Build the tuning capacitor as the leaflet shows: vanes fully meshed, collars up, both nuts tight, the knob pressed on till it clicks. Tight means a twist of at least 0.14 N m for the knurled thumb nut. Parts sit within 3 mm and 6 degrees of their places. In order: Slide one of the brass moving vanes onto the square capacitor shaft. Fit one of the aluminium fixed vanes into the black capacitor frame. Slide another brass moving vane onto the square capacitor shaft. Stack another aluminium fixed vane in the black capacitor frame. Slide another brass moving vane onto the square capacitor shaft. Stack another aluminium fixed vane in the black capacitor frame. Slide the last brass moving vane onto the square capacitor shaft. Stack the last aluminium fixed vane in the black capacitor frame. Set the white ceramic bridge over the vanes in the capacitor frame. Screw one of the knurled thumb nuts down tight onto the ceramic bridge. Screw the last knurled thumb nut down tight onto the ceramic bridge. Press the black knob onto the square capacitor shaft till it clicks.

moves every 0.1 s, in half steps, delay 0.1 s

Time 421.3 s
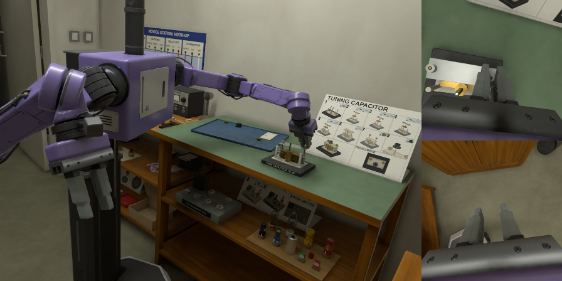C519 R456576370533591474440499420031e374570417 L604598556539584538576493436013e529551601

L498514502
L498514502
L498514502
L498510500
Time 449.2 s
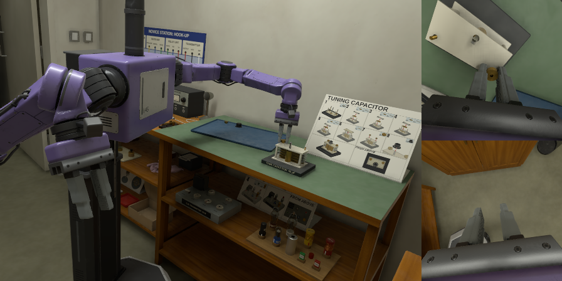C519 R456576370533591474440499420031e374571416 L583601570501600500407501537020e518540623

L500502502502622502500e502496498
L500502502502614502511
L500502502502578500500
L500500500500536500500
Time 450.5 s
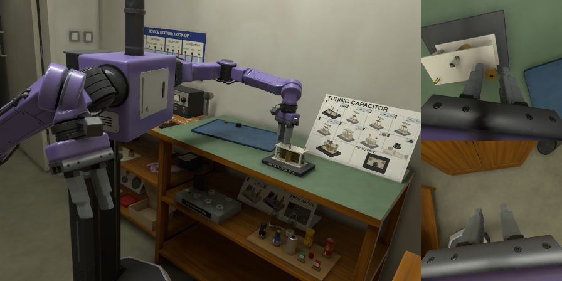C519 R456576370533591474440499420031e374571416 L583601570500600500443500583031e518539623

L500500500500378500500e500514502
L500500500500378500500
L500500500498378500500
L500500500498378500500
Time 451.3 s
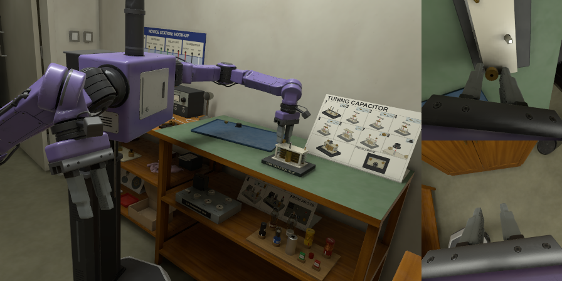C519 R456576370533591474440499420031e374571416 L583601570500600500417500444031e518542623

L500500500500378500500
L500500500500378500500
L500500500500378500500
L500500500500378500500
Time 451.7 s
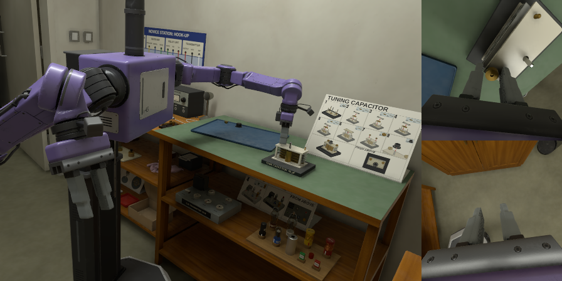C519 R456576370533591474440499420031e374571416 L583601570500600500482500402031e518544623

L500500500500378500500e498516500
L500500500500378498500
L500500500500378500500
L500500500500380500500
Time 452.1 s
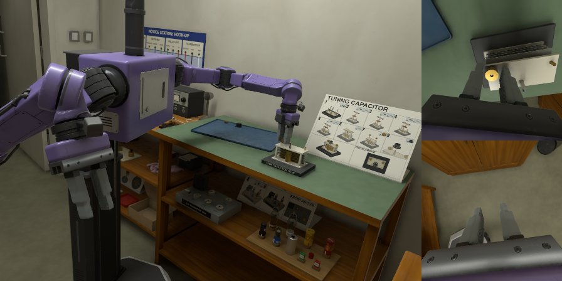C519 R456576370533591474440499420031e374571416 L583601570500600500557500418031e518546623

L500500500500380500500
L498500500500378500500e500516498
L500498500500378500500
L500500500500378500500
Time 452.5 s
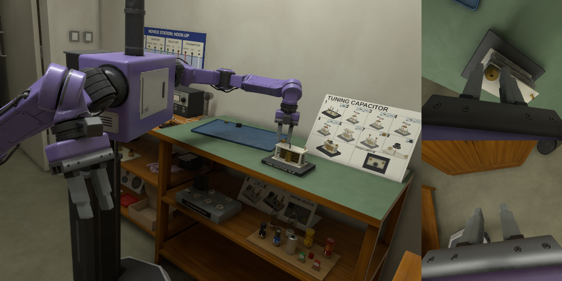C519 R456576370533591474440499420031e374571416 L583601570500600500598500482031e518548623

L500500500500378500500
L500500500500378500500
L500502500498378500500
L500500500500386498500e498518498
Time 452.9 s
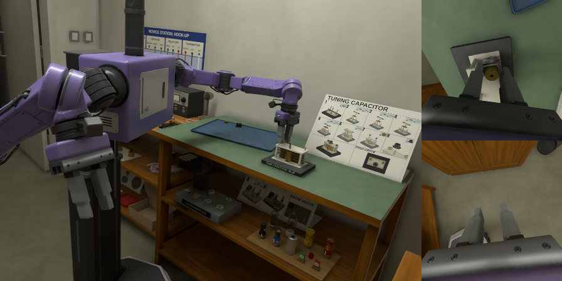C519 R456576370533591474440499420031e374571416 L583601570500600500582500557031e518551623

L500500500500422500500
L500500500500464500500
hold
L500500500500500500469
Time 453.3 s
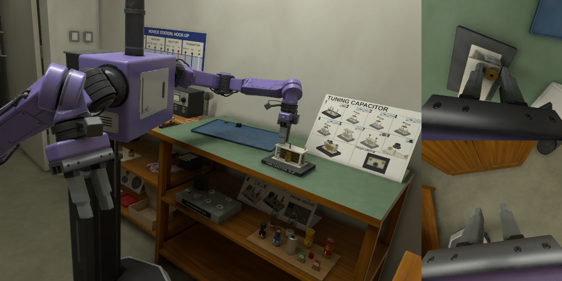C519 R456576370533591474440499420031e374571416 L583601570500600500550500587031e518553622

L498500500500500500500
hold
hold
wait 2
L500500500500544500500
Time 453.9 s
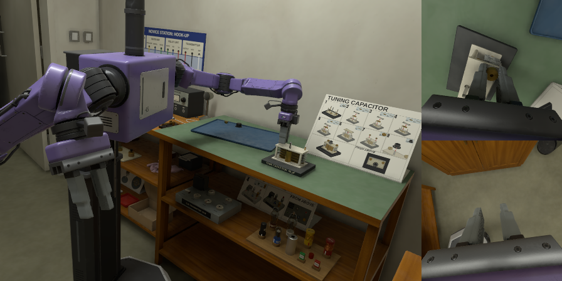C519 R456576370533591474440499420031e374571416 L583601570500600500550500587021e518553622

L500500500500588500500
L500500500500616500500
L500500500500620500500
L500500500500622500500
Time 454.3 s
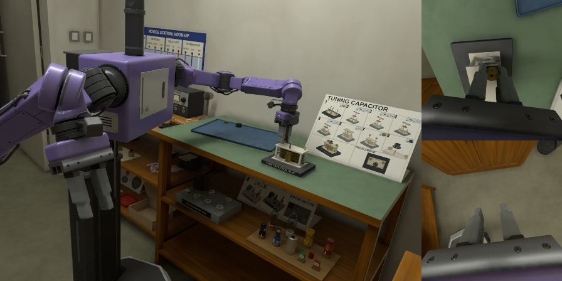C519 R456576370533591474440499420031e374571416 L583601570500600500587500549021e518551623

L500500502502622500500e500488502
L500500502502622500500
L500500502502622500500
L500500502500622500500
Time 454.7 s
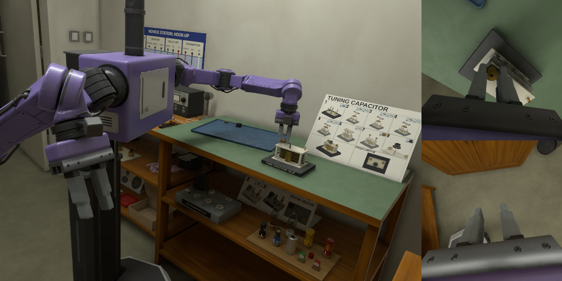C519 R456576370533591474440499420031e374571416 L583601570500600500596500473021e518549623

L500500500500622500500
L500500500500622500500e498492502
L500498500502622500500
L500498500502622500500
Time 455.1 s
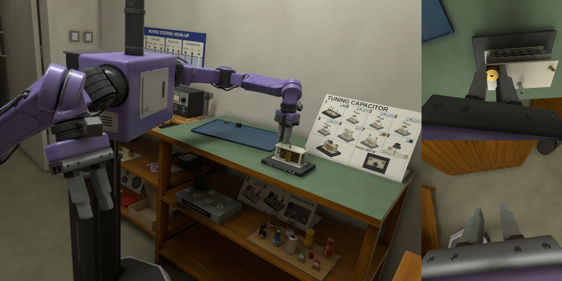C519 R456576370533591474440499420031e374571416 L583601570500600500549500413021e518546623

L500498500502622500500
L500498500500622500500
L500498500500622500500e498494502
L500498500502622500500
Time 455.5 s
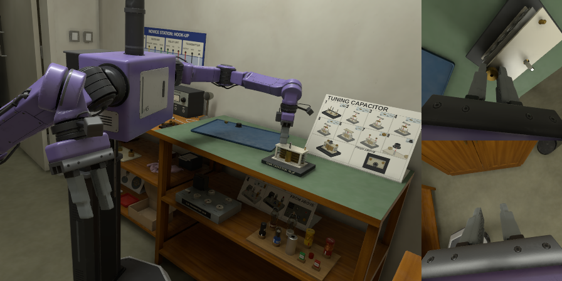C519 R456576371533591474440499420031e374570417 L583601570500600500473500404021e518544623

L500498500502622500500
L500498500500622500500
L500498500500622500500
L500498500500624500500
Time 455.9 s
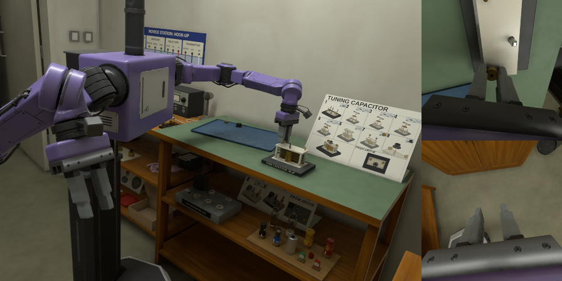C519 R456576371533591474440499420031e374571417 L583601570500600500413500451021e518542623

L500498500500624500500
L500498500500622500500e502496500
L500498500500622500500
L500498500500622500500
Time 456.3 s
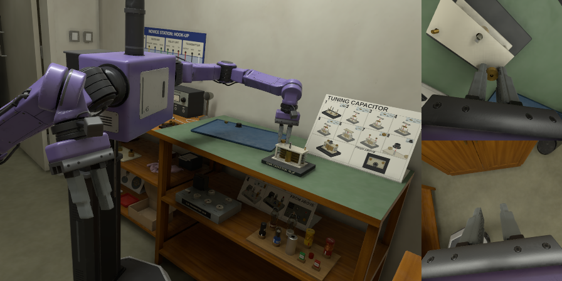C519 R456576371533591474440499420031e374571417 L583601570500600500404500528021e518540623

L500498500500622500500
L500498500500622500500
L500498500500614500510
L500498500500578500500
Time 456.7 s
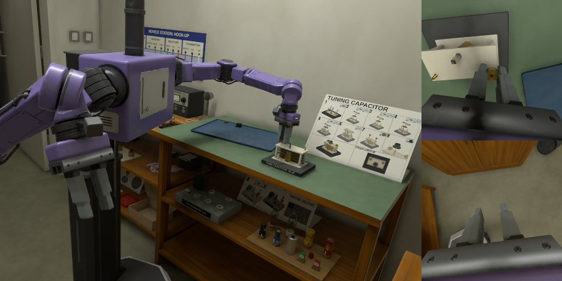C519 R456576370533591474440499420031e374571416 L583601570500600500452500588021e518539623

L498498500500538500500
hold
hold
hold
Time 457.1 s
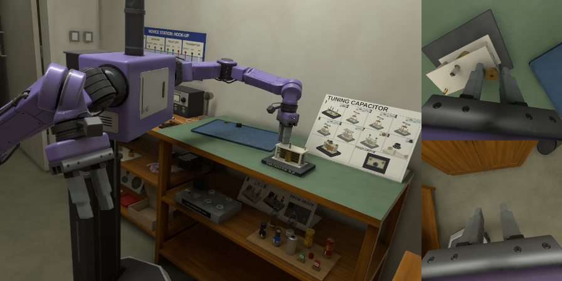C519 R456576370533591474440499420031e374571416 L583601570500600500476500597031e518538623

L500500502500454500500
L500500502500412500500e500514502
L500500500500384500500
L500502500500378500500
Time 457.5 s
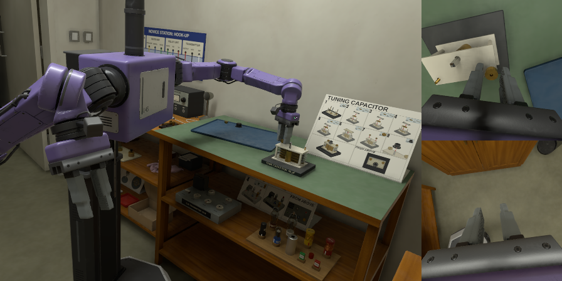C519 R456576370533591474440499420031e374571416 L583601570500600500445500583031e518538623

L500500500500378500500
L500500500500378500500
L500500500500378500500
Re500500500 L500500500500378498500e500514502
